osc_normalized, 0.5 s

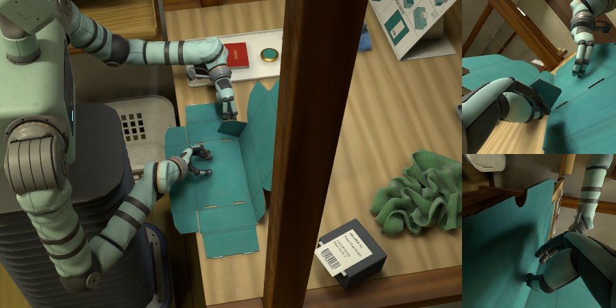R 387 -17 813, 77 0 -64, 6 100 7, 30, tips 11 23 103, 16 67 105, 3 64 104. L 466 121 834, 3 -52 -85, -23 83 -52, 0, tips 11 -46 102, 20 -38 101, 2 -45 106. Base. Camera 309 -954 2082, 9 60 -79, 99 -17 -1

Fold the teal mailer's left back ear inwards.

[0.002, 0.002, -0.001, 0.000, 0.000, 0.000, -0.04, -0.004, -0.092, 0.013, 0.000, 0.056, 0.012, 0.000, 0.026, 0.007, 0.202, 0.045, -0.003, -0.090, 0.425, 0.252, 1.00, 0.000, 0.000, 0.000, 0.000, 0.000, 0.000, 0.000, 0.000, 0.000, 0.000, 0.000, 0.000]
